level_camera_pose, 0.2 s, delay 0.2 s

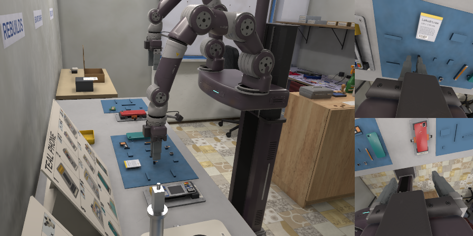R -99 250 1361, 0 100 0, -32 0 95, 94. L -49 486 901, 0 100 -1, -32 1 95, 16. Base. Camera 534, 2 35 94, 100 -6 0
R475563590500600500468500595094 L488622475500600499468501595016 B500500500

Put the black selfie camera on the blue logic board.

L485622478500600500468500595016
